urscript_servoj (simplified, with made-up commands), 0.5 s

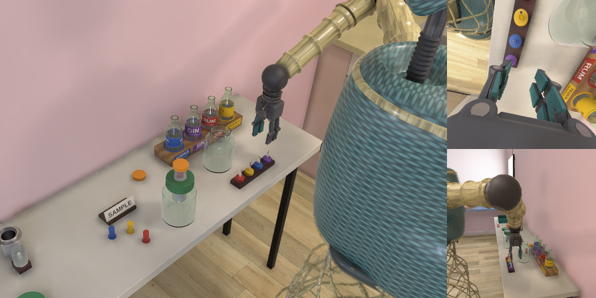R joints 108 66 43 134 72 64 -9, 487 -305 119, 1 -1 -100, 98 -20 1, 48. Torso joints 801. Base. Camera -40 1032 1197, 35 -69 -63, -85 -51 8
servoj([1.8851, 1.1530, 0.7487, 2.3439, 1.2555, 1.1098, -0.1515])
rq_move(146)
set_torso([0.801])
set_base([0.000, 0.000, 0.0000])

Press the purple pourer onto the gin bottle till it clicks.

servoj([1.8252, 1.1429, 0.7412, 2.3882, 1.1704, 1.0969, -0.0665])
set_torso([0.800])
set_base([0.000, 0.000, -0.0002])
